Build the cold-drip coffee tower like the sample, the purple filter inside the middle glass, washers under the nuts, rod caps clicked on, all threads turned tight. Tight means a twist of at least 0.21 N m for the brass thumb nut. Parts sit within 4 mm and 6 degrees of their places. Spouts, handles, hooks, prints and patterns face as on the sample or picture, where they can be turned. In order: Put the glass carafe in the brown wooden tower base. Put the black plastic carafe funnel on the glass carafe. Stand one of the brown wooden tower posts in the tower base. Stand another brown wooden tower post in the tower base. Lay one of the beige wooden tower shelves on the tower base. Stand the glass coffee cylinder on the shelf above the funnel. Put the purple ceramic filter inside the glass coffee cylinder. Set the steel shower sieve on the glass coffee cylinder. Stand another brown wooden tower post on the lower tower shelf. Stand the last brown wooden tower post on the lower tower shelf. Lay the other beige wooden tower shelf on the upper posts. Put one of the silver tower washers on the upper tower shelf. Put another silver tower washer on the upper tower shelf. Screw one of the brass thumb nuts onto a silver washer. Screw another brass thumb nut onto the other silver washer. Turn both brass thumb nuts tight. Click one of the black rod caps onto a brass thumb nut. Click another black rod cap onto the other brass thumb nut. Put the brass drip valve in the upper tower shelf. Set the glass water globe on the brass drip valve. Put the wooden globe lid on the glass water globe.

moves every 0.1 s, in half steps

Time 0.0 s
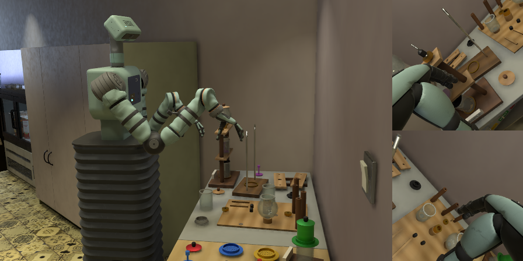C511 R533591680500600500599500484081t513490603i518589604m503590605e454591667 L493602757500600500401500515081t513510603i518411604m503411605e424608788

R498496500 L498498500
Re503492471
Re507478426
Re510460397
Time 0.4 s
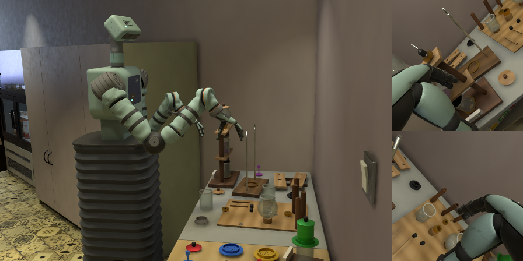C511 R533590680500600500599500484081t513490603i518589604m503590605e454589660 L493603757500600500401500516081t513510603i518411604m503411605e424608788

R498498500e513442392
Re514428398
Re516416408
Re516406418
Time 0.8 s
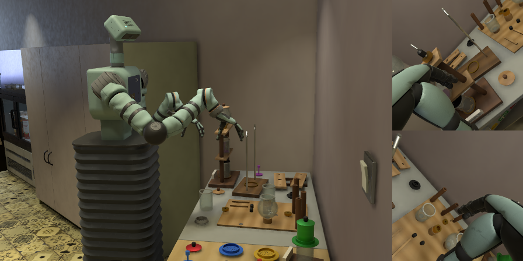C511 R533591680500600499599500484081t513490603i518589604m503590605e458574638 L493602756500600500401500516081t513510603i518411604m503411605e424609788

Re516398432
Re517396448
Re517394460
Re518394474
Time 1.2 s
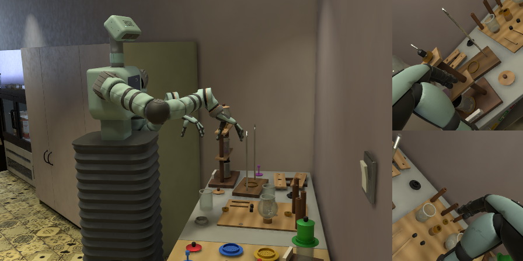C511 R533591680500600499599500484081t513490603i518589604m503590605e462552627 L493603756500600500401500516081t513510603i518411604m503411605e424609788

R498496500e516396487
Re513400496
R498496500e511430502
R496496501
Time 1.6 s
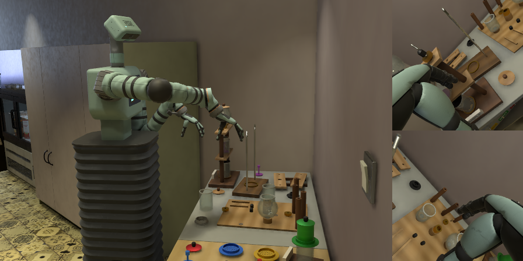C511 R533591680500600500599500484081t513490603i518589604m503590605e465532625 L493603757500600500401500516081t513510603i518411604m503411605e424609788

hold
L498496500
hold
R498498502
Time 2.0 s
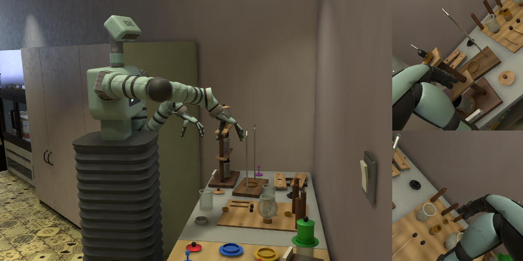C511 R533591680500600500599500484081t513490603i518589604m503590605e465531625 L493602756500600500401500516081t513510603i518411604m503411605e424609787

R498502502 L498502502e506504513
R498508502e500522498 L498510502e514512524
R498516502e500536498 L498516502e516520523
R498522500e502540498 L498522502e518528519
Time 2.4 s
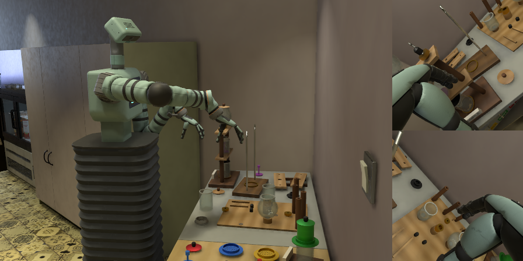C511 R533594680500600500599500484081t513490603i518589604m503590605e465536625 L493606757500600501401500516081t513510603i518411604m503411605e426611791

R498528500e501542496 L498528500e515534514
R498534500e503548495 L498534500e509540504
R500536500e503552495 L498538500e501544492
R498540500e505556495 L500542500e471544450
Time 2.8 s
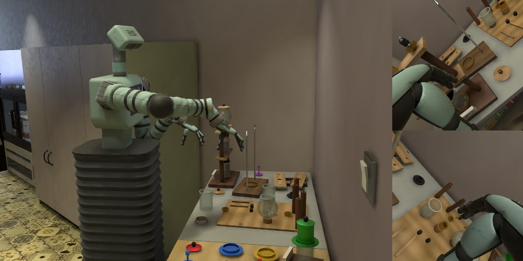C511 R533603680500600500599500484081t513490603i518589604m503590605e466546624 L493614756500600501401500516081t513510603i518411604m503411605e427619793

R498546502e506558497 L500548502500500502500e453540431
R498548500500500500500e506560497 L498558500501500504500e467538463
R498546500e506556497 L498558500501500504500e489540496
R498538502e505550495 L498552502e500542500
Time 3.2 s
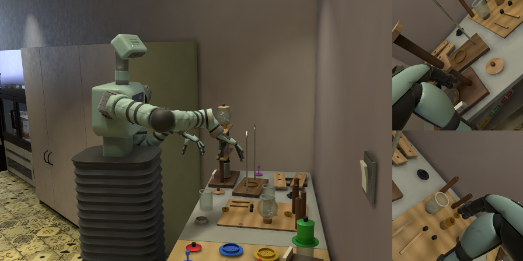C511 R533614680500600500599500484081t513490603i518589604m503590605e467559623 L493627756497600501401497516081t513510603i518411604m503411605e421628785

R499538504e507552495 L501550504501500504500e502544498
R498538502e507552495 L500550502e504542497
R498538500e507550495 L498550500501500504500e502542500
R498538500e507550495 L498552500501500506500e502542500
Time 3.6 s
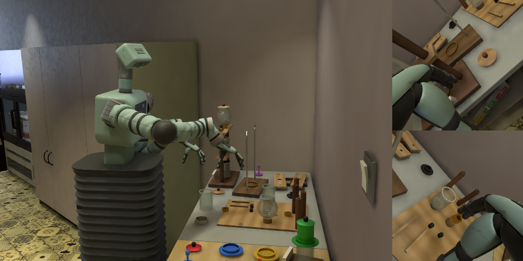C511 R533623680500600500599500484081t513490603i518589604m503590605e468570622 L493639757494600501401494516081t513510603i518411604m503411605e421638785

R498534500e509548494 L498550500e502540498
R498536502e509548494 L498552500501500504500e502542498
R498540502e509552494 L498556502501500506500e502544500
R498538502e509552494 L500556502501500506500e502542500
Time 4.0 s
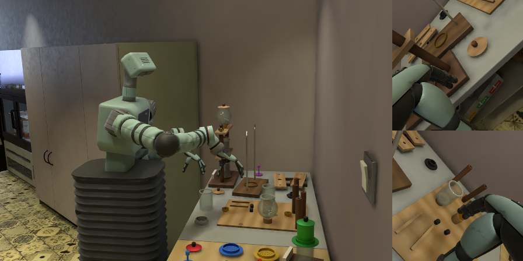C511 R533632680500600500599500484081t513490603i518589604m503590605e470581620 L493652757490599502402489516081t513510603i518411604m503411605e421647785

R498532502e509548494 L500552502501500506500e502542498
R498526500e511544494 L498544500501500504500e504540491
R496520501e511540492 L498534500501500504500e505540485
R496514501e509530496 L498526500e504530489
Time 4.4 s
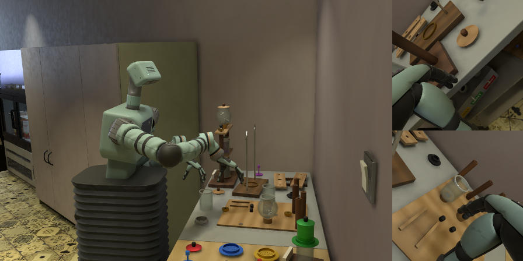C511 R533638680500600500599500484081t513490603i518589604m503590605e472591619 L493661756486599503402486515081t513510603i518411604m503411605e421656783

R498508502e506520499 L498516502e502516498
R498500502e502512502 L496506503e500506502
Le502500502
hold
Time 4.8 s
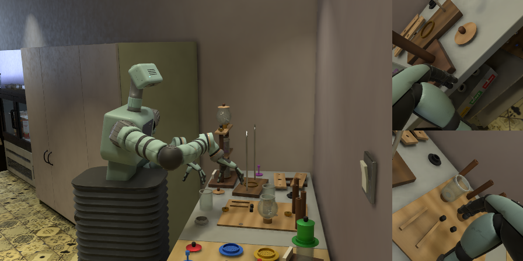C511 R533639680500600500599500484081t513490603i518589604m503590605e473593618 L493663757486599503402486516081t513510603i518411604m503411605e421658783

hold
hold
R496488501500494500500t500501501i500499501m500498500
R494476501500486500500t500505501i500495501m500495500
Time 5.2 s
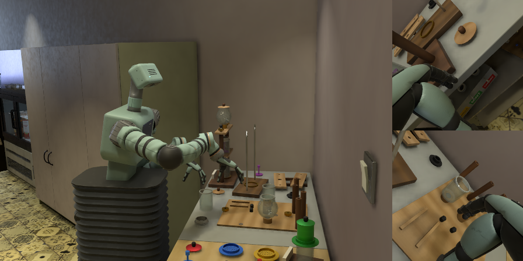C511 R533637680500600500599500487081t513491604i518588605m503589605e472593618 L493663757486599503402486516081t513510603i518411604m503411605e421658783

R486464501500478500500t500504501i500495501m500495500
R473458499500472500500t500506501i500499500m500499500
R461460499500466500500t500514502i500496501m500498501
R453466498500464500500t500501500i500503499m500499500
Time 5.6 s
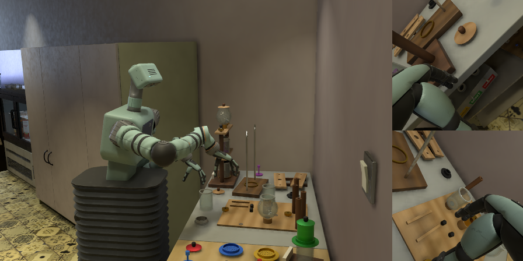C511 R526629680500600500599500510069t513501605i518579607m503585606e467588613 L493663757486599503402486516081t513510603i518411604m503411605e421658783

R447476499500464500500t500506501i500501500m500496500
R445486500500464500500t500494499i500504498m500499499
R443498500500464500500
R445510500500466502500m500501500
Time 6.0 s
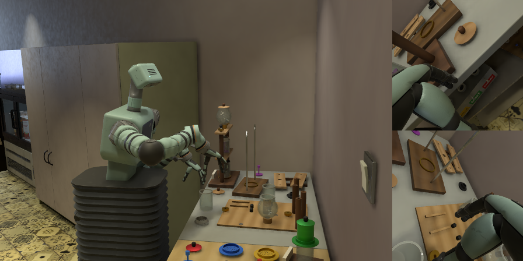C511 R514627679501600500593499537072t513497605i517580607m503583605e457585606 L493663757486599503402486516081t513510603i518411604m503411605e421658783

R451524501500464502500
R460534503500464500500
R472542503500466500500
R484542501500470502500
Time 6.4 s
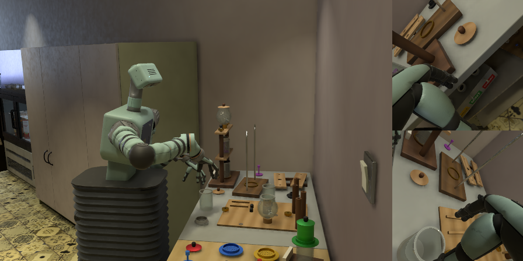C511 R507636679501600500580499560074t513496605i517580607m503584605e449587603 L493663756486599503402486515081t513510603i518411604m503411605e421658783

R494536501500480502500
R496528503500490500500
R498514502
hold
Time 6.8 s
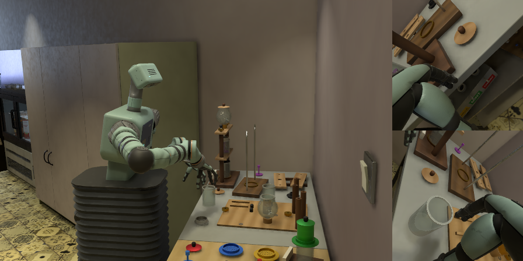C511 R507641679500600500576500565074t513496605i517580607m503584605e447590603 L493663756486599503402486515081t513510603i518411604m503411605e421658783

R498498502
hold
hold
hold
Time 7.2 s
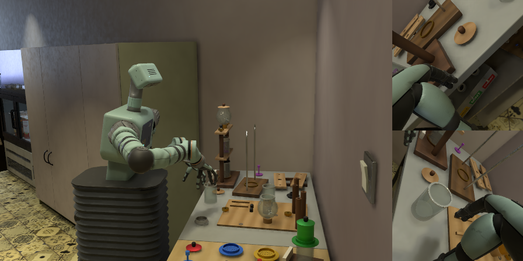C511 R507641679500600500576500565074t513496605i517580607m503584605e447591603 L493663756486599503402486515081t513510603i518411604m503411605e421658783

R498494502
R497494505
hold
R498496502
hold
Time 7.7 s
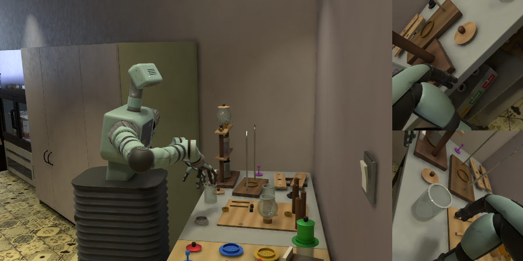C511 R506641679500600500576500565074t513496605i517580607m503584605e448590603 L493663757486599503402486515081t513510603i518411604m503411605e421658783

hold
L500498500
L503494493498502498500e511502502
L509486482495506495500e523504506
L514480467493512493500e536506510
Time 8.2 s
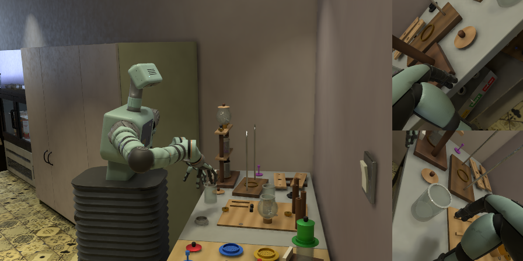C511 R506641679500600500576500565074t513496605i517580607m503584605e448590603 L494662754488599502402488518081t513510603i518411604m503411605e423659783

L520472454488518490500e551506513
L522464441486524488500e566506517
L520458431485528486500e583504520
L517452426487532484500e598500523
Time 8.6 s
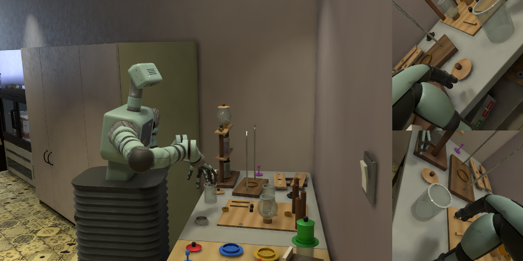C511 R506641679500600500576500565074t513496605i517580607m503584605e448590603 L499655741496600494406498535081t513510603i518411604m503411605e437660787

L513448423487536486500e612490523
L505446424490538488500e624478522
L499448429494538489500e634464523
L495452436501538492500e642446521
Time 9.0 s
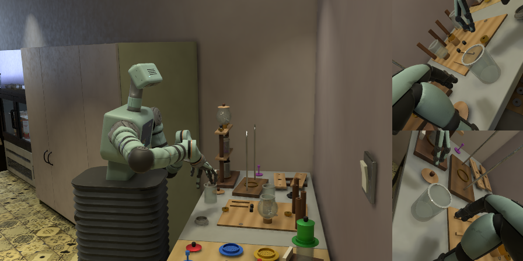C511 R506641679500600500576500565074t513496605i517580607m503584605e448590603 L502644724504599489420510559081t513510603i518411604m503411605e463656791

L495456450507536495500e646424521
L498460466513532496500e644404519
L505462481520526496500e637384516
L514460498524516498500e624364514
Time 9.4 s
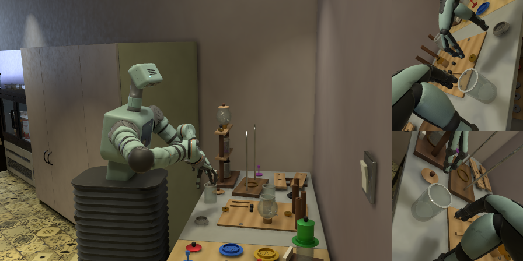C511 R506641679500600500576500565074t513496605i517580607m503584605e447590603 L502636716507600498436505577081t513510603i518411604m503411605e494636795

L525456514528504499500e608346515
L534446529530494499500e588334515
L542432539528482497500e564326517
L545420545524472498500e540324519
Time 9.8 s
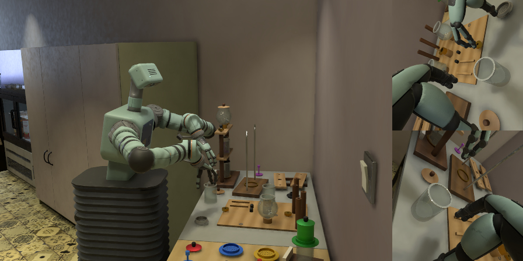C511 R506641679500600500576500565074t513496605i517580607m503584605e447590603 L510625722508598520433490574081t513510603i518411604m503410605e514600798

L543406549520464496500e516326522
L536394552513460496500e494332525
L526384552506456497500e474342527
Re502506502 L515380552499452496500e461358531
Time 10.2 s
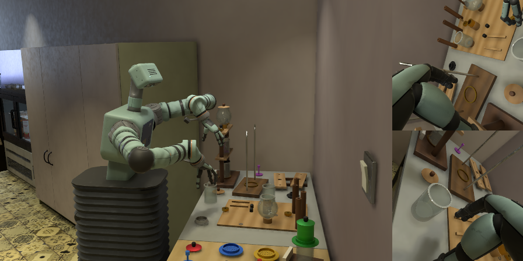C511 R506641679500600500576500565074t513496605i517580607m503584605e447590603 L518603733502595531414485549081t513510603i518411604m503410605e513562804

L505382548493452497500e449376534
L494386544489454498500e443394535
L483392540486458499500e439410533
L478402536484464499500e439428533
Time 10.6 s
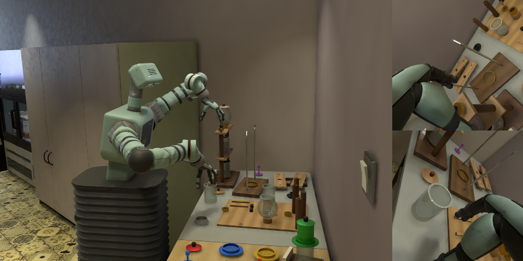C511 R506641679500600500576500565074t513496605i517580607m503584605e447591603 L517578742494597522402490518081t513510603i518411604m503410605e500538812

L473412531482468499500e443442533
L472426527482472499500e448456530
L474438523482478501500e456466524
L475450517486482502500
